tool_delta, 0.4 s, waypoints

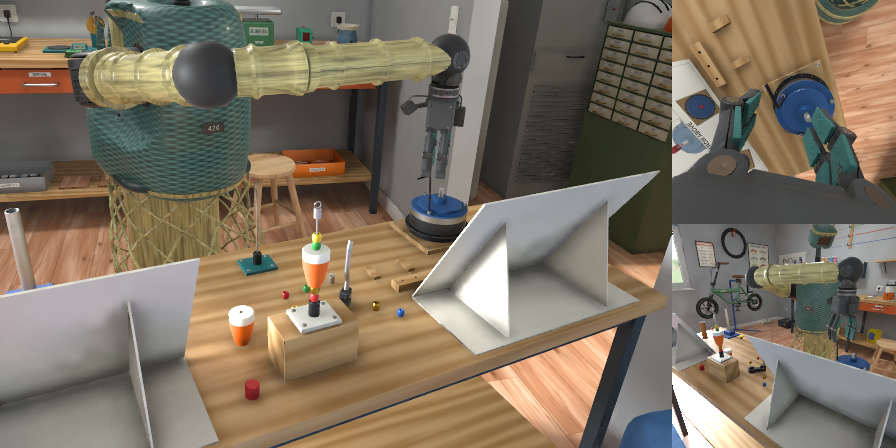R 236 419 1173, 1 100 0, 23 0 97, 67. Camera 613, 2 44 90, 100 -5 0

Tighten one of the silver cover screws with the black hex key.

R500500513500500486460
